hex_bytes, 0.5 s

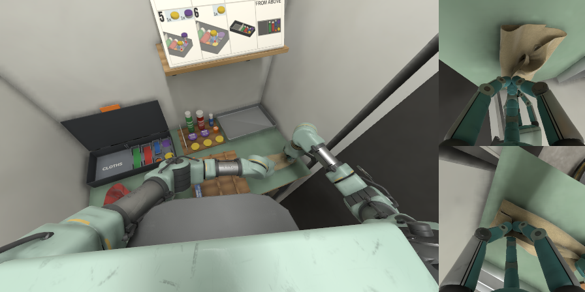R 365 683 411, 17 97 18, -93 22 -28, 1, tips 0 -9 148, 8 4 149, -7 3 149. L 243 681 346, 48 78 40, -71 7 70, 0, tips 0 8 148, 6 -5 149, -3 -1 147. Base. Head -5 55. Camera 1531, 0 82 57, 100 0 0

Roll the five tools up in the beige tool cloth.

81880781F800800800E1B80064C8B99F891E92E5F792D93681A7F481C800800800E558009BB8BAA146CD93B60F6E5925800800800800800
